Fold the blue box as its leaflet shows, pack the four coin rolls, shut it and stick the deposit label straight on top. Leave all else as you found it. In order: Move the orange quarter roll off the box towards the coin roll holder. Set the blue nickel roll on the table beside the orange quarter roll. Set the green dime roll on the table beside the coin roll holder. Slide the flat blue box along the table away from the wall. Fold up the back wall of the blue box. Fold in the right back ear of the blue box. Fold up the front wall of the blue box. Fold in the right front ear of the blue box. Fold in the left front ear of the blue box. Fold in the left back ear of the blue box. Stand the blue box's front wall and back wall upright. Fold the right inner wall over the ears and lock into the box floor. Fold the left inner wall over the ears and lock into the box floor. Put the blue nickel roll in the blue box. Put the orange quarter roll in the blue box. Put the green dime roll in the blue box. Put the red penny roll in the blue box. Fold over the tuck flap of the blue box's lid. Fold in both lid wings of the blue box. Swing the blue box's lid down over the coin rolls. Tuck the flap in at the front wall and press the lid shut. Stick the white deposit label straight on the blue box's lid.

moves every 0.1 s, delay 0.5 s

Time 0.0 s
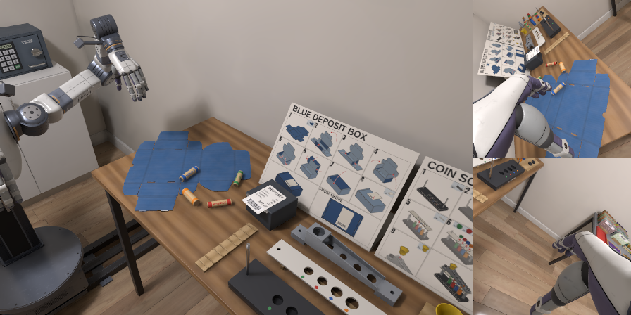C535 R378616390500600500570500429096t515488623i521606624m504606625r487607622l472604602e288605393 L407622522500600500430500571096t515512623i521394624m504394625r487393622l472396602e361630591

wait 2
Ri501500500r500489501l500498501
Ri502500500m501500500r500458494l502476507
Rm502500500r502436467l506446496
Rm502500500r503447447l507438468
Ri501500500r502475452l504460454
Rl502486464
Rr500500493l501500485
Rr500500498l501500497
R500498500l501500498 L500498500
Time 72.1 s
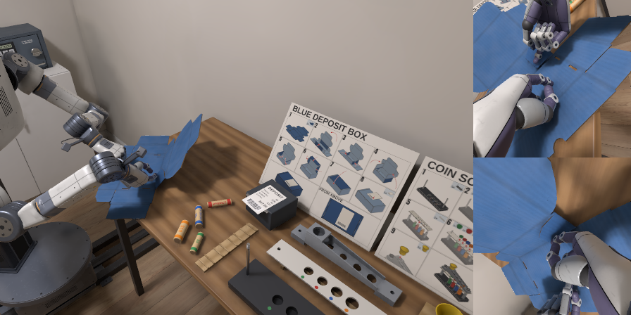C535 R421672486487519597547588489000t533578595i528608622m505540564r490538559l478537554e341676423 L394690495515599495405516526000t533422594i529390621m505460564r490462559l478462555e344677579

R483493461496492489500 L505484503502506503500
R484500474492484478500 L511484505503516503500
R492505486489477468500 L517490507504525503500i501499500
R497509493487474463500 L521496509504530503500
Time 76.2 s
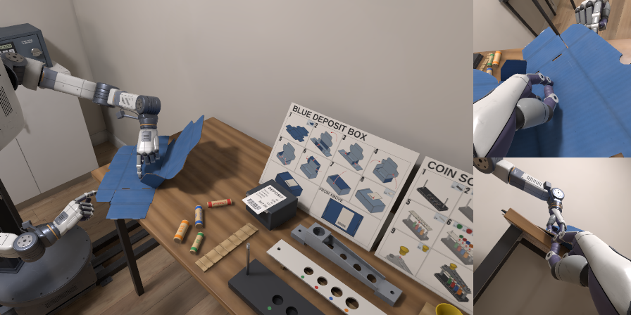C535 R380703466556556562535417543000t533578595i529608622m505540564r490538559l478537554e266695426 L418687504500600503496497600000t533422594i528390621m505460564r490462559l478462555e362653582

R524474509487500504500i499508497e544500488
R530478504489498508500i499509496e555499491 Li503501501
R534485500491496511500e562495491
R537493498492495512500i498508497e563491492 Li504502500
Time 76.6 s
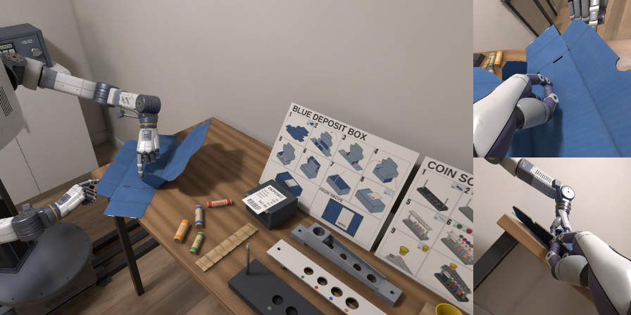C535 R383693469555567550537427558000t533578595i529604624m505540564r490538559l478537554e271692414 L418686505500600502495498600000t533422594i526391622m505460564r490462559l478462555e362653582

R538502497491494513500i498506498e561487494
R532507497492495512500i497505498e550487497 Li505503501
R506503499498500503500e509498500
R480498501505506493500i496501500e464510503 Li504504501
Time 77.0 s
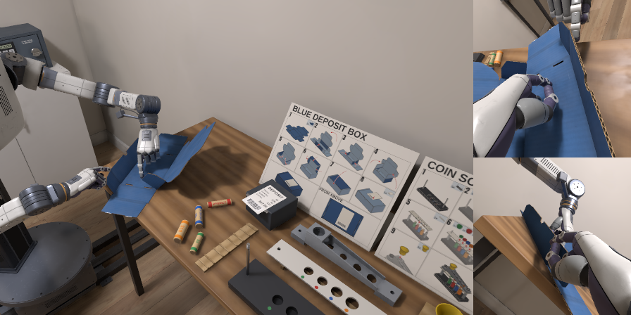C535 R393685471547579539540441570000t533578595i530608622m505540564r490538559l478537554e291691409 L418687505500600503495497600000t533422594i526389621m505460564r490462559l478462555e362653582

R462501502509508487500i496501500e435516508
R460506500510508487500i497500500
R466511494509505492500i498498501
R474513486506501498500i499496502 Li501504502
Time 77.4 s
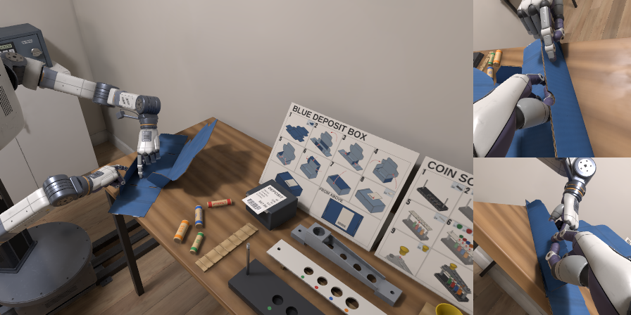C535 R401684471537586535541451577000t533578595i530615619m505540564r490538559l478537554e308687407 L419687505500600503495497600000t532422594i529388621m505460564r490462559l478462555e363653582

R484508475497496507500i501496502
R493500467490492514500i502497501 Li500505502
R500497461488491516500 Li499505502
R502501461490491514500
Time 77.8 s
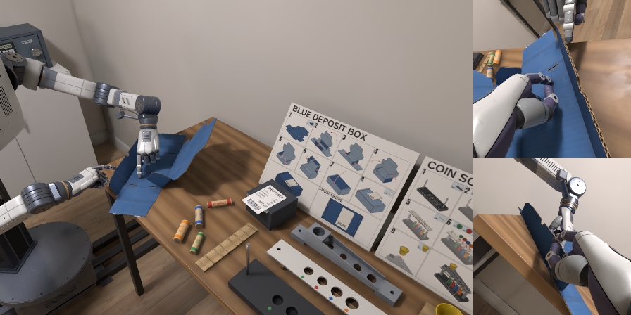C535 R387686470552574542539436566000t533578595i527614620m505540564r490538559l478537554e283692409 L418687504500600503495497600000t533422594i531389621m505460564r490462559l478462555e363653582

R505505462495492510500 Li498505502
R508508464499493507500
R506507476 Li498505501
Li498505501
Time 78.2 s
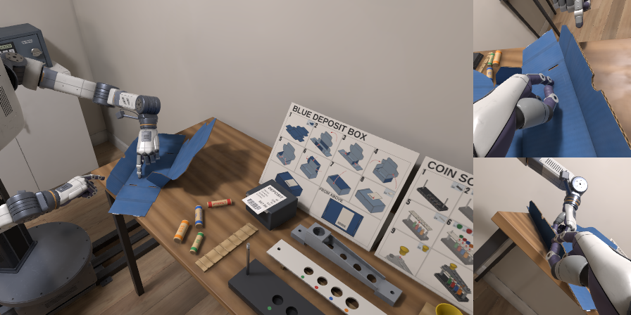C535 R383688456535586536542451577000t533578595i528610621m505540564r490538559l478537554e284683396 L418687504500600503495497600000t533422594i531390621m505460564r490462559l478462555e362653582

R501501500 Li497505501
hold
Li497506502
R502502507500503500500
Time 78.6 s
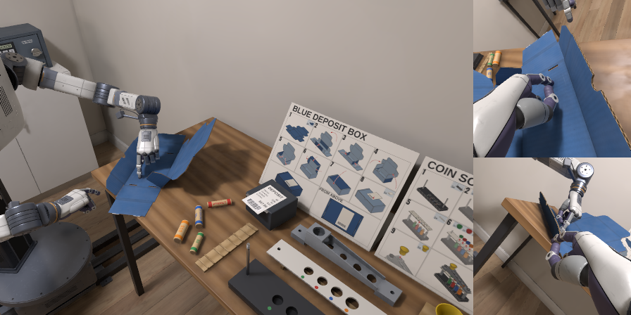C535 R385690444525590537539456581000t533578595i529610621m505540564r490538559l478537554e290677389 L418687504500600503496497600000t533422594i530390621m505460564r490462559l478462555e362653582

R504503521500509500500e497510511 Li498505502
R508499526499511501500e502511513
R514491519497508500500 Li498505502
R520483509495504500500 Li498506503
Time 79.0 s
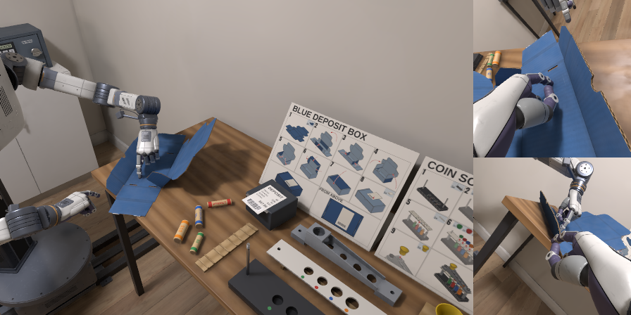C535 R385690444525590537539456581000t533578595i529610621m505540564r490538559l478537554e290677389 L418687504500600503496497600000t533422594i529390621m505460564r490462559l478462555e362653582

R524479505493500501500
R526479508492497501500 Li499505502
R528483515491496501500i500501500
R525489522491497501500
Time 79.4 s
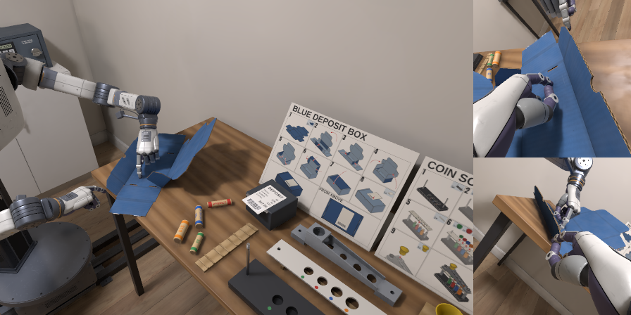C535 R389688452529591531549459577000t533578595i529610621m505540564r490538559l478537554e292680392 L418687504500600503496497600000t533422594i529390621m505460564r490462559l478462555e363653582

R521495527492498501500
R513502530494498501500
R505508532496499500500i500502499 Li500504501
R496514531 Li500503501
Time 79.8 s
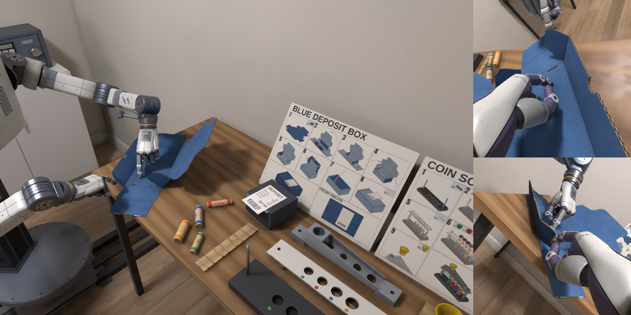C535 R399681456526594521547469583000t533578595i529609622m505540564r490538559l478537554e309677393 L418687504500600503496497600000t533422594i528391622m505460564r490462559l478462555e362653582

R489517529499500500500
R488516521
R492510512i501501500
R501500499
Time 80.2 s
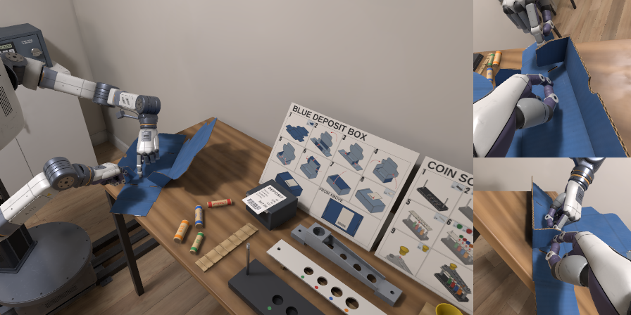C535 R403682468525596514545476586000t533578595i528609622m505540564r490538559l478537554e321677399 L418687504500600503496497600000t533422594i528391622m505460564r490462559l478462555e362653582

R510490487
R515483477 L505498502502502500500i500503501
R513483471i500499500e505490489 L514485505502507500500
R512479473500499502500i500499500 L520474511501508499500
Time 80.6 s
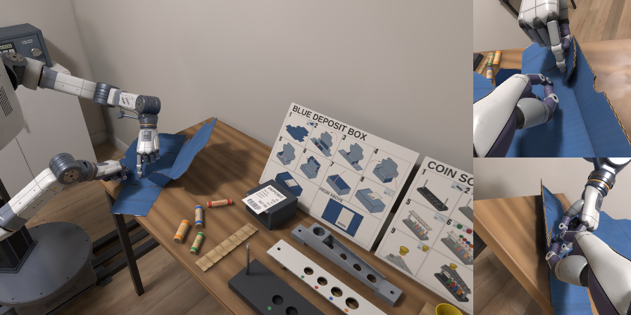C535 R400687476525596513545476586000t533578595i528611621m505540564r490538559l478537554e320681404 L418687504500600503495497600000t533422594i528391622m505460564r490462559l478462555e362653582

R514469481499498506500i500499500 L518470518500506499500i500498499
R516462495497497509500 L510476529497501500500
R516463509496496510500 L502483542494496500500i500497499
R515468522495494510500 L495490554492491500500
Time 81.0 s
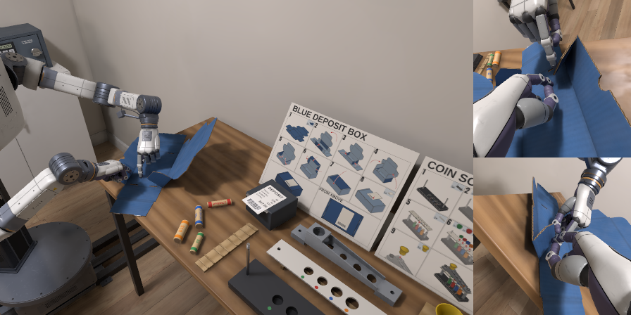C535 R404682468525596513545476586000t533578595i529611621m505540564r490538559l478537554e322677400 L421685505500600504500496600000t533422594i528393622m505460564r490462559l478462555e364650580

R514472532495494510500 L490493559491488500500e469510556
R511478529496495508500 L487494561489486499500e463510557
R505489516 L485497561488486498500e456510555
L482502559486487497500
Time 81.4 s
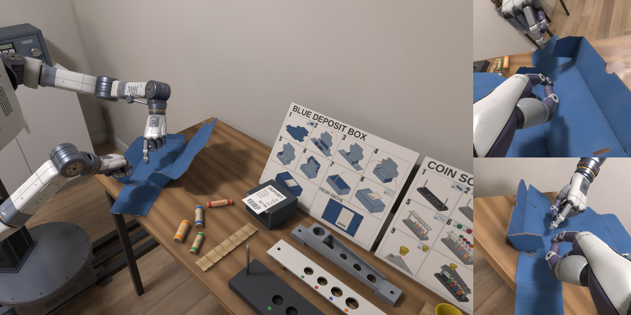C535 R410668464514598511544484588000t533578595i529610621m505540564r490538559l478537554e336668401 L425675516501600500502500600000t533422594i528391621m505460564r490462559l478462555e364646585

R499501499500500500500 L478508556483488495500
L474516552482489493500
L471524545485492493500
L469534535489495495500
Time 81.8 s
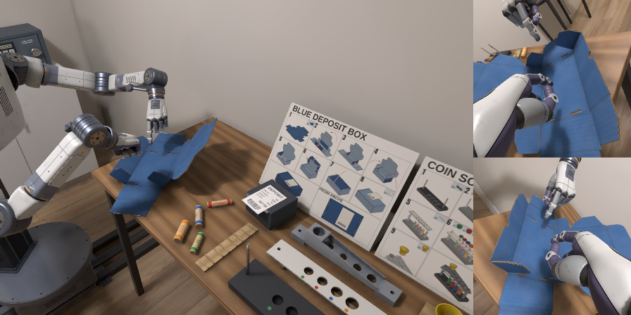C535 R414659475503600506539493592000t533578595i529610621m505540564r490538559l478537554e350659410 L420672541504599485484515598000t533422594i528390621m505460564r490462559l478462555e349650608

L469543523494497497500
L475538513
L487521506
hold
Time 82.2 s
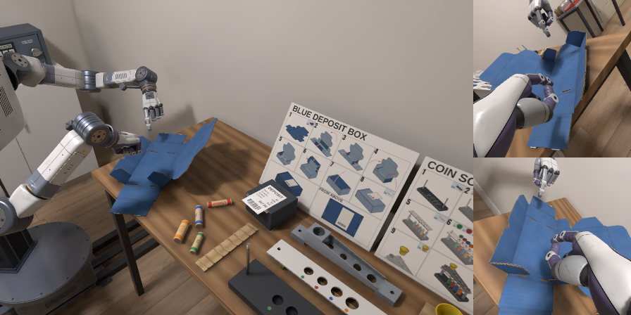C535 R413659474503600506539493592000t533578595i529610621m505540564r490538559l478537554e350659410 L410677561516592465472539588000t533422594i528390621m505460564r490462559l478462555e323656625

L500501499
hold
hold
hold
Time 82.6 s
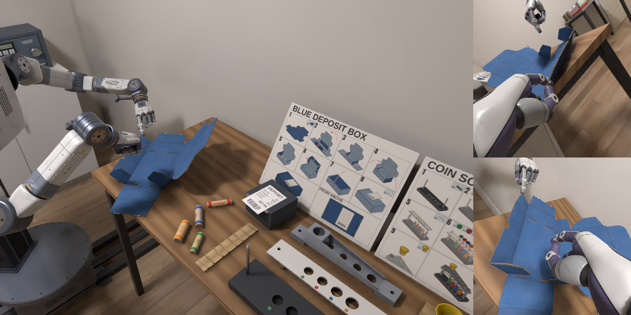C535 R413659474503600506539493592000t533578595i529610621m505540564r490538559l478537554e350659410 L401691568520590460471544585000t533422594i528390621m505460564r490462559l478462555e309658629

hold
hold
hold
Rt500498502m500500501
Rt499485515i498499501m500498511
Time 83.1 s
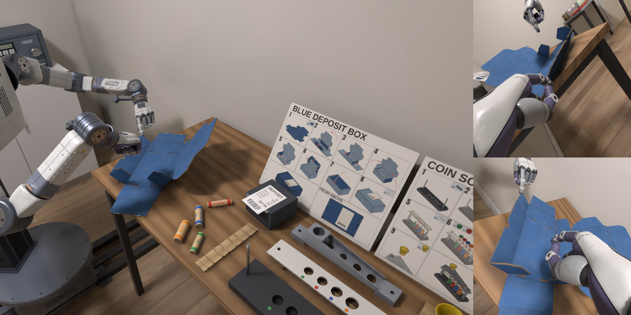C535 R413660474503600506539493592000t533578595i529610621m505540564r490538559l478537554e350659410 L401691568520590460471544585000t533422594i528390621m505460564r490462559l478462555e309658629

Rt493453531i496496503m500510541r500500502l500500501
Rt489427529i495496503m500541557r500502505l501500502
Rt486432516i496494503m501565548r500501505l501501504
Rt488454501i498498501m501557523
Rt492474495r500500502
Rm500512499r500501501
Rt498492498r500501501l500501501
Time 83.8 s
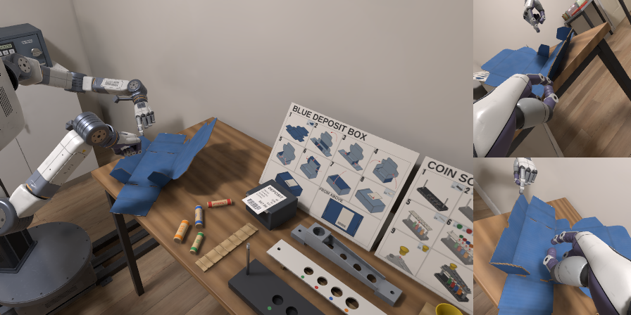C535 R413660474503600506539493592006t530553617i526609623m504540589r490538560l478537555e350659410 L401691568520590460471544585000t533422594i528390621m505460564r490462559l478462555e309658629

Rr500501501
Rr500501501
R500500502t500504501i500496501m500495500
R505505516499500501500t500514501i500488501m500487500
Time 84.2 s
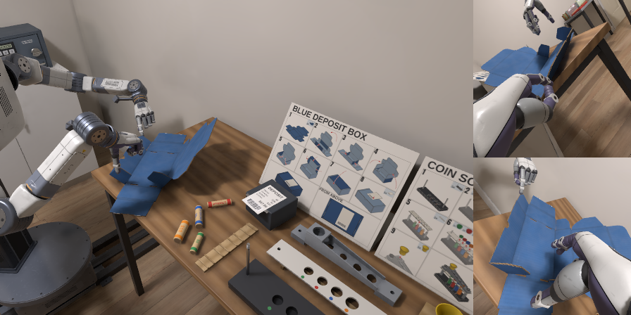C535 R413660474503600506539493592096t516493624i524605624m506603626r490539564l479538558e350659410 L401691567520590460471544585000t533422594i528390621m505460564r490462559l478462555e309658629

R510511533498500501500i500487500m500487500
R513516543497500501500t500512501i500489500m500487500
R514516543497500501500i500496500m500495501
R512517537497500501500i500495500m500495500
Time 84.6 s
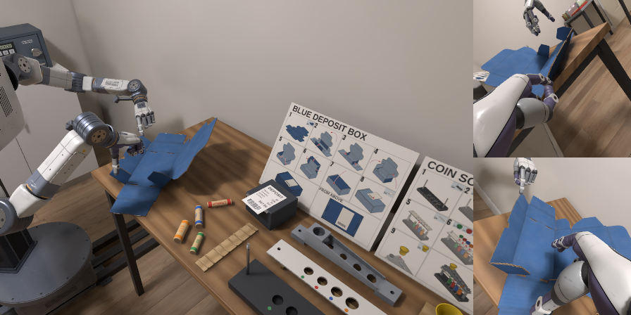C535 R413660474503600506539493592096t515488623i524606624m506606625r490540566l478539559e350659411 L401691567520590460471544585000t533422594i528390621m505460564r490462559l478462555e309658629

R509518530t500501498i500497500
R506520522499500500500t500496500m500497500
R504522515499500500500t500505500i500495500m500494499r500500498l501500499
R503523508t500501500i500499500m500499500r500500501l501500500
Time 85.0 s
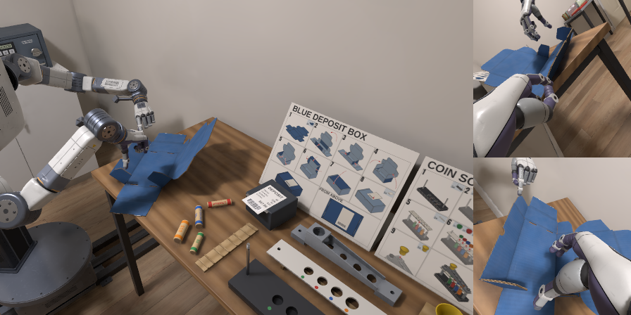C535 R417664487501600503539497592074t515503627i523591625m506591625r490540566l478539559e356658422 L401691568520590460471544585000t533422594i528390621m505460564r490462559l478462555e309658629

R501524503t500510500i500496500m500497500r500500499l501500499
R500524500t500499499i500502500m500503500r500500501l500500501
R500523499t500500499m500502500 L500500499
R500519499 L499503490
